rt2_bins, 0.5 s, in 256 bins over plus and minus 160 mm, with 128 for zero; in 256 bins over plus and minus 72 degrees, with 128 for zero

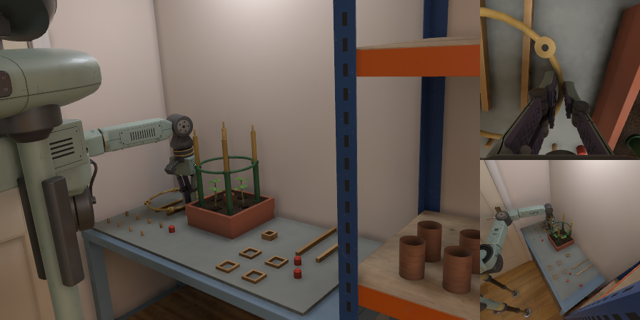R 805 130 58, 6 -2 -100, -8 -100 2, 9. Base. Camera -314 -734 543, 83 50 -25, 49 -87 -7

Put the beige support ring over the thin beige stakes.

0 127 112 214 128 128 128 239 128 128 128
